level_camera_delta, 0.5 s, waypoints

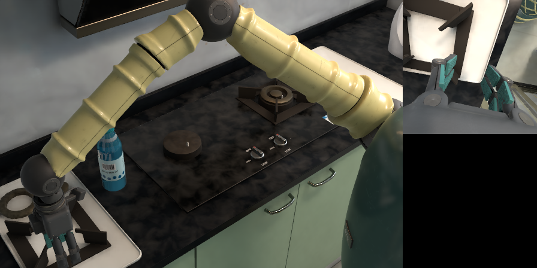R -316 945 760, 1 100 -1, 55 -2 -83, 66. Base. Camera 1040, 0 62 78, 100 0 0

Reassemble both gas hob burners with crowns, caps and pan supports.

R416503637501565501491 B500500500
